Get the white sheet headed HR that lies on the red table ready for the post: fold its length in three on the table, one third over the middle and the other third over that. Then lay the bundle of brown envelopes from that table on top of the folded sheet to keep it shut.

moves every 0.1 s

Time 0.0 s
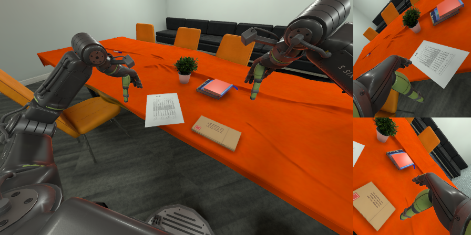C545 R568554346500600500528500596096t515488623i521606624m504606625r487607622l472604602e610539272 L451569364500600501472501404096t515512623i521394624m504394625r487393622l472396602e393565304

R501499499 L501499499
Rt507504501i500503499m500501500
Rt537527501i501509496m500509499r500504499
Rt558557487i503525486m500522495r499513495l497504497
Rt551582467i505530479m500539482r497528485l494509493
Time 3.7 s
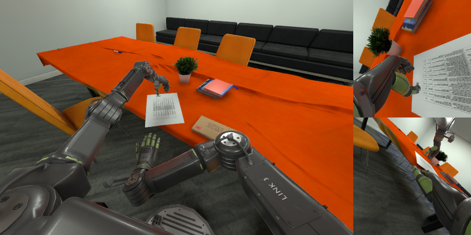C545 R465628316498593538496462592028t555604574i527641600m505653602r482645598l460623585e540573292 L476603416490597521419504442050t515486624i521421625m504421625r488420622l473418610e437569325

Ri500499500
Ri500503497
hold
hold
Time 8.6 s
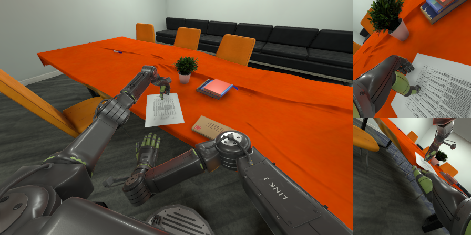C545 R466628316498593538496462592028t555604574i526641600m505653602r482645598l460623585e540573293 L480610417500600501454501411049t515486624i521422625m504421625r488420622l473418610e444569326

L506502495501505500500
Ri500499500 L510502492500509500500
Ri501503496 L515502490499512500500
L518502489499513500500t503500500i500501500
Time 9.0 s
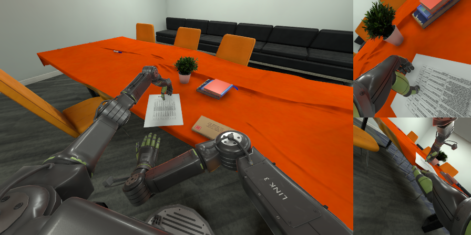C545 R466628316498593538496462592027t555604574i526640602m505653602r482645598l460623585e540573293 L485610415500600501442501418050t514486624i521420625m504421625r488420622l473418610e444570326

L517502490500512500500
Ri500503496 L513502492500510500500t502500500
Ri500499500 Lt502500500
Ri500503496 L503502497
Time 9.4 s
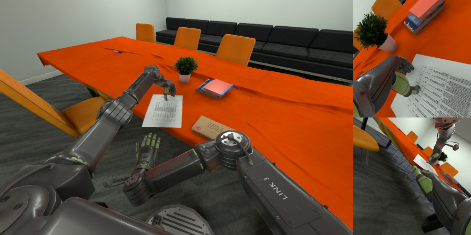C545 R466628316498593538496462592027t555604574i526639602m505653602r482645598l460623585e540573293 L489610413500600501434501425050t515486624i521421625m504421625r488420622l473418610e446570326

hold
hold
R503506508500498500500
R504513517500495500500i500499500e507494503 Lm500499500
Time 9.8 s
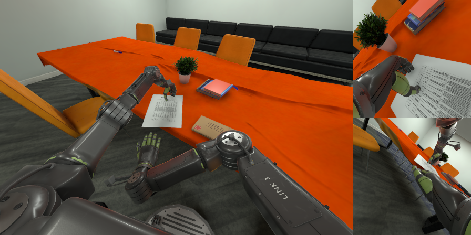C545 R466630318497593538494462592028t555604574i526641600m505653602r482645598l460623585e541573293 L489610413501600501434501425050t515486624i521421625m504421625r488420622l473418610e446570326

R505515524500495500500i500502497e508490504
R505512526499496500500 Lt502499501
R504505527i501505494
R503498525500499500500e505499501
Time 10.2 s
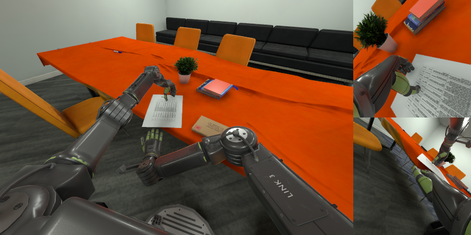C545 R468634330496593536489463592028t555604574i526641601m505653602r482645598l460623585e544570294 L489610413500600501434501425050t515486625i521421625m504420625r488420622l473418610e446570326

R501488518e506499501 L501502497500501500500t502499500
R501480509i500499500e508500501
R502474503501501500500e509502500
R504474501501503500500e507502500
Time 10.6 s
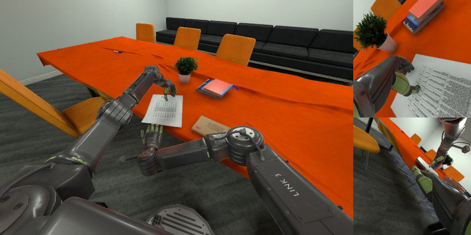C545 R468627334496593537489463592027t555604574i526639603m505653602r482645598l460623585e547570294 L489610413500600501434501425050t515485625i521421625m504420625r488420622l473418610e446570326

R512483503500508500500i500505494e505505499
R519491507500512500500e504506499 L501502498
R517490510500512500500e503505499
R513484512500509500500e503501500
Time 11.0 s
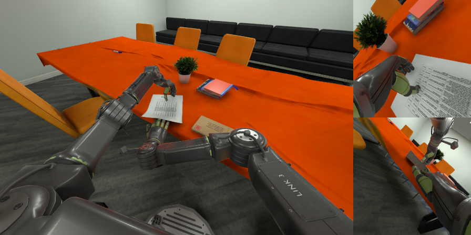C545 R475620337502593537504463593028t555604574i526641600m505653602r482645598l460623585e549572294 L489610413500600501434501425050t515486625i521421625m504420625r488420622l473418610e446570326

R508478516i500499500e504500500
R504476520i501503496e503499500
R502480523e500496501
R502486526
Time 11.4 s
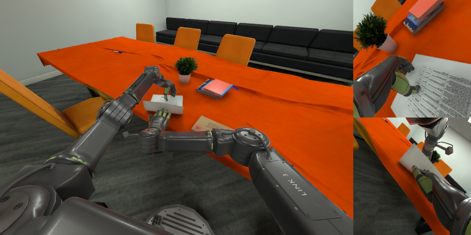C545 R477612347503593536506463593028t555604574i527641601m505653602r482645598l460623585e551571294 L489610413500600501434501425050t515486625i521421625m504420625r488420622l473418610e446570326

R501495527
R500504527i500499500
R501513523i500503496
R502517518501500501500i500503496
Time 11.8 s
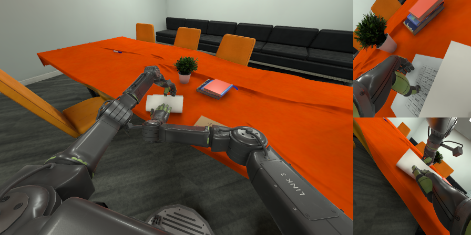C545 R477615358503593537506463593027t555604574i526640602m505653602r482645598l460623585e549570294 L489610413500600501434501425050t515486625i521421625m504420625r488420622l473418610e446570326

R501517511503500501500
R501515505503500500500e495502499 Li500499500
R501509501502501500500e496498500
hold
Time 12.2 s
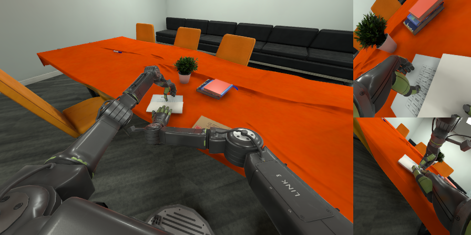C545 R477621361503592539506461592028t555604574i526640601m505653602r482645597l460623585e547571294 L489610413500600501434501425050t515486625i521421625m504420625r488420622l473418610e446570325

Lt501499499
hold
R501500499
R500505499501500500500 Lt501500500
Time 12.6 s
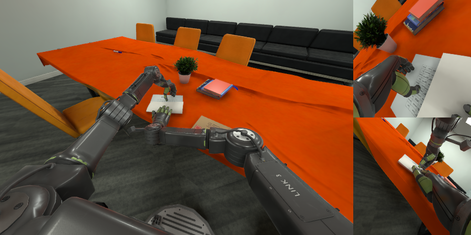C545 R477621361503592540507460591028t555604574i526640601m505653602r482645597l460623585e547571294 L489610413501600501434502425050t516485624i521421625m504420625r488420622l473418610e446570325

R500511498
R499514497501499500500 L501502498
R499513497502499500500 Lt500500501
R499508498
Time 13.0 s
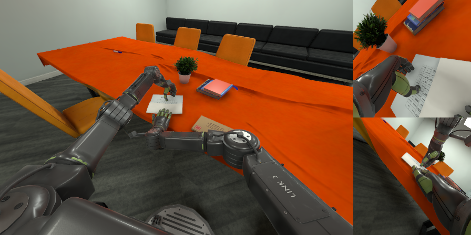C545 R477626360503591542506458591029t555604574i526642599m505653602r482645597l460623585e545573294 L489610413501600501434502425050t515486624i521421625m504420625r488420622l473418610e446570326

R500505499i501499500
Ri501500500
Ri502500499
Ri502500499 Li500501500
